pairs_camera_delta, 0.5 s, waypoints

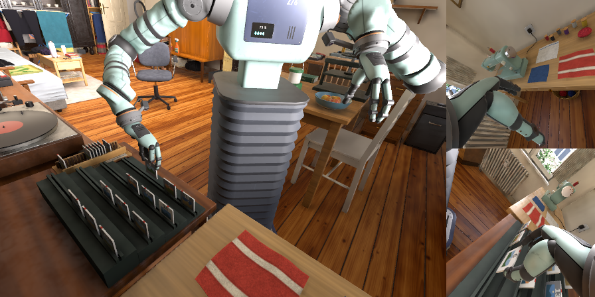R -204 39 622, -8 85 53, 77 39 -50, 30, tips 13 10 104, 13 68 105, 5 37 56. L 300 -89 487, -8 85 53, -13 -53 84, 81, tips 13 10 103, 18 -89 104, 3 -90 105. Base. Camera 1217, 7 -85 -52

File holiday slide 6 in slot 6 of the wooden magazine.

R: position x=-85 y=-52 z=+36 rotation rx=+2.7 ry=-1.1 rz=+3.3 grip=-15 thumb thumb_x=+1 thumb_y=+8 thumb_z=-1 index index_x=+1 index_y=-8 index_z=-1 middle middle_x=+0 middle_y=+1 middle_z=-3 | L: position x=+0 y=+0 z=+0 rotation rx=-0.1 ry=+0.0 rz=+0.0 | base forward=+0 left=+0 turn_left=+0.0
